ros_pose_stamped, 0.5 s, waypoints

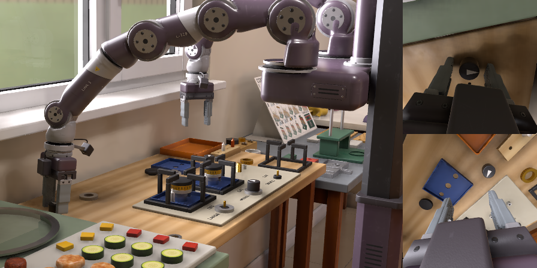R 494 -192 142, -1 0 -100, -61 -79 0, 65. L 552 402 20, 3 9 -100, 93 -37 -1, 57. Base. Camera -432 1540 514, 45 -87 -21, -88 -47 3
right_pose: {position: {x: 0.4937, y: -0.1916, z: 0.1416}, orientation: {x: -0.946, y: 0.325, z: 0.004, w: 0.001}}
right_gripper: {position: 0.0650}
left_pose: {position: {x: 0.5519, y: 0.4016, z: 0.0204}, orientation: {x: -0.828, y: -0.559, z: -0.036, w: 0.029}}
left_gripper: {position: 0.0572}
base: {forward: 0.0000, left: 0.0000, turn_left: 0.000}

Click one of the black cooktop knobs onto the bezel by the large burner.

right_pose: {position: {x: 0.4935, y: -0.1918, z: 0.1416}, orientation: {x: -0.946, y: 0.325, z: 0.004, w: 0.000}}
left_pose: {position: {x: 0.5521, y: 0.4019, z: 0.0199}, orientation: {x: -0.828, y: -0.559, z: -0.038, w: 0.029}}
left_gripper: {position: 0.0172}
